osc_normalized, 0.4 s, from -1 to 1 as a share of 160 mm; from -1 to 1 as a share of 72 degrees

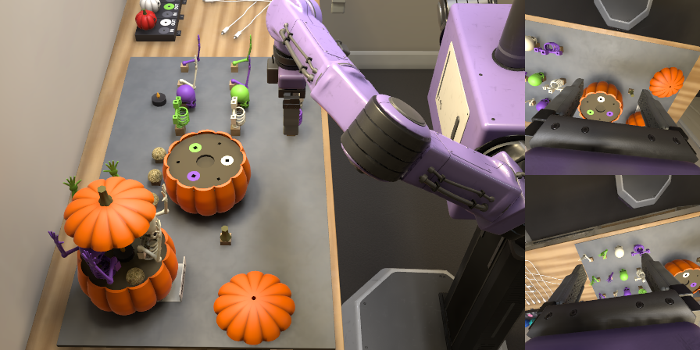R 329 -345 343, 0 0 -100, 0 100 0, 94. L 424 -24 292, 0 0 -100, 0 100 0, 94. Base. Camera 423 828 1100, 5 -65 -76, -100 -5 -2

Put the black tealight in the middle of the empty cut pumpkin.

[0.008, 0.002, -0.001, 0.000, 0.000, 0.000, -1.00, 0.003, 0.006, -0.002, 0.000, 0.000, 0.000, -1.00, 0.026, 0.003, 0.176]
